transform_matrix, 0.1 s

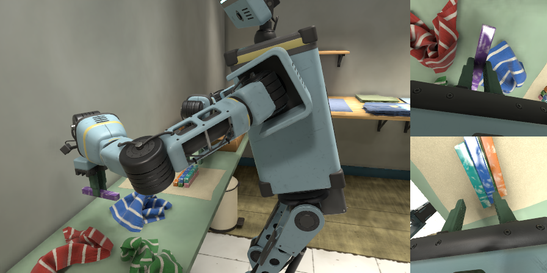R 326 -38 80, 1 2 -100, 98 -18 1, 50. L 504 329 118, 0 -1 -100, -9 -100 1, 18. Base. Camera -40 988 548, 28 -90 -32, -96 -28 -3
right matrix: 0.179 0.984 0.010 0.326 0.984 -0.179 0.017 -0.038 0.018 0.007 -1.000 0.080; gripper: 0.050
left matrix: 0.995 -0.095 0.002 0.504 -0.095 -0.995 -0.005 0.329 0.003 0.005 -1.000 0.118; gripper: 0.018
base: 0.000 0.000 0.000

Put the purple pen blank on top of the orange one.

right matrix: 0.306 0.952 0.004 0.315 0.952 -0.306 0.015 -0.059 0.016 -0.001 -1.000 0.082
left matrix: 0.975 -0.224 -0.007 0.484 -0.224 -0.975 -0.006 0.300 -0.006 0.007 -1.000 0.129; gripper: 0.000
